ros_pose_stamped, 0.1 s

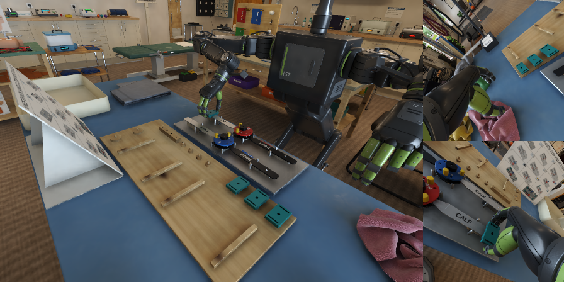R 389 -194 48, 1 0 -100, 100 0 1, 56, tips 15 10 125, 24 81 125, 6 81 125, -10 43 56, -22 42 51. L 480 392 181, -1 0 -100, -100 0 1, 71, tips 15 -4 125, 24 -89 125, 6 -90 126, -10 -40 66, -21 -39 60. Base. Camera 940 423 440, -56 -62 -55, -76 65 4
right_pose: {position: {x: 0.3888, y: -0.1939, z: 0.0480}, orientation: {x: 0.707, y: 0.707, z: 0.003, w: 0.003}}
right_gripper: {position: 0.0558}
right_thumb: {thumb_x: 0.0146, thumb_y: 0.0103, thumb_z: 0.1246}
right_index: {index_x: 0.0238, index_y: 0.0809, index_z: 0.1255}
right_middle: {middle_x: 0.0064, middle_y: 0.0812, middle_z: 0.1253}
right_ring: {ring_x: -0.0100, ring_y: 0.0431, ring_z: 0.0555}
right_little: {little_x: -0.0218, little_y: 0.0415, little_z: 0.0507}
left_pose: {position: {x: 0.4805, y: 0.3923, z: 0.1808}, orientation: {x: 0.708, y: -0.706, z: -0.003, w: 0.001}}
left_gripper: {position: 0.0708}
left_thumb: {thumb_x: 0.0149, thumb_y: -0.0039, thumb_z: 0.1247}
left_index: {index_x: 0.0236, index_y: -0.0895, index_z: 0.1254}
left_middle: {middle_x: 0.0061, middle_y: -0.0899, middle_z: 0.1255}
left_ring: {ring_x: -0.0098, ring_y: -0.0402, ring_z: 0.0661}
left_little: {little_x: -0.0212, little_y: -0.0391, little_z: 0.0597}
base: {forward: 0.0000, left: 0.0000, turn_left: 0.000}

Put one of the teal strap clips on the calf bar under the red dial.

right_pose: {position: {x: 0.3885, y: -0.1941, z: 0.0473}, orientation: {x: 0.707, y: 0.707, z: 0.003, w: 0.002}}
right_gripper: {position: 0.0628}
right_thumb: {thumb_x: 0.0146, thumb_y: 0.0067, thumb_z: 0.1246}
right_index: {index_x: 0.0239, index_y: 0.0853, index_z: 0.1255}
right_middle: {middle_x: 0.0064, middle_y: 0.0847, middle_z: 0.1253}
right_ring: {ring_x: -0.0101, ring_y: 0.0433, ring_z: 0.0551}
right_little: {little_x: -0.0214, little_y: 0.0415, little_z: 0.0508}
left_pose: {position: {x: 0.4804, y: 0.3920, z: 0.1809}, orientation: {x: 0.708, y: -0.706, z: -0.002, w: 0.001}}
left_thumb: {thumb_x: 0.0150, thumb_y: -0.0036, thumb_z: 0.1246}
left_index: {index_x: 0.0236, index_y: -0.0896, index_z: 0.1254}
left_middle: {middle_x: 0.0060, middle_y: -0.0893, middle_z: 0.1255}
left_ring: {ring_x: -0.0099, ring_y: -0.0395, ring_z: 0.0660}
left_little: {little_x: -0.0206, little_y: -0.0391, little_z: 0.0593}
